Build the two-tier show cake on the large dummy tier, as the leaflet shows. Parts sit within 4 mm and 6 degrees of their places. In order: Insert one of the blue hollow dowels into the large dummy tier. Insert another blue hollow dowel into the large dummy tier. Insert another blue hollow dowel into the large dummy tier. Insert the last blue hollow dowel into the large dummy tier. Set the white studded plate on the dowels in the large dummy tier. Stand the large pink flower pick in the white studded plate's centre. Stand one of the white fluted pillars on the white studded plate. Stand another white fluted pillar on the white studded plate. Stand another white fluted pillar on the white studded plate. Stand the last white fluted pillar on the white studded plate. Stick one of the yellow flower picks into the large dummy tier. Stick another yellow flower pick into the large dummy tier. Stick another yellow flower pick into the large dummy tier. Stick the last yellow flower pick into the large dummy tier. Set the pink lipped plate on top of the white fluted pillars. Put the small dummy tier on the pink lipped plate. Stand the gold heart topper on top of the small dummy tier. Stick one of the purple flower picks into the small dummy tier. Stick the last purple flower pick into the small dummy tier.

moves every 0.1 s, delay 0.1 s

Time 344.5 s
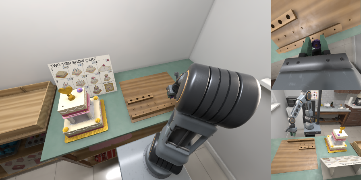C549 R554632359497594535600499510026e531537277

R459480490
R466486492500498501500
R475491494
R480493496
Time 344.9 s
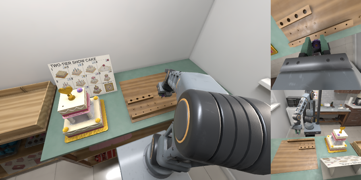C549 R540625355497594535599499512026e528537265

R475492494500499501500
R467489492500498501500
R455484489500497500500
R445481486499497500500
